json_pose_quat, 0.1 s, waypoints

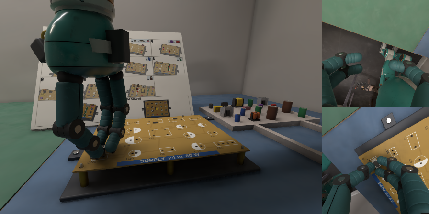R 372 26 54, 0 1 -100, 89 -46 0, 1, tips 0 -9 146, 12 11 148, -12 6 146. L 272 326 202, 0 1 -100, 28 -96 -1, 43, tips 0 31 130, 12 -29 130, -12 -29 131. Base. Head -11 15. Camera 186 -18 150, 95 -19 -26, -19 -98 0
{"right": {"position": [0.372, 0.026, 0.054], "rotation": [0.002, -0.853, -0.521, -0.001], "gripper": 0.001, "thumb": [0.000, -0.009, 0.146], "index": [0.012, 0.011, 0.148], "middle": [-0.012, 0.006, 0.146]}, "left": {"position": [0.272, 0.326, 0.202], "rotation": [0.003, -0.990, -0.139, 0.000], "gripper": 0.043, "thumb": [0.000, 0.031, 0.130], "index": [0.012, -0.029, 0.130], "middle": [-0.012, -0.029, 0.131]}, "base": [0.000, 0.000, 0.000], "head": [-0.196, 0.264]}

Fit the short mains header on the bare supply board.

{"right": {"position": [0.371, 0.026, 0.051], "rotation": [0.001, -0.854, -0.521, 0.001], "gripper": 0.000, "thumb": [0.000, -0.005, 0.144], "index": [0.012, 0.005, 0.146]}, "left": {"position": [0.272, 0.326, 0.203], "rotation": [-0.003, -0.990, -0.139, -0.002], "gripper": 0.042}, "head": [-0.199, 0.265]}
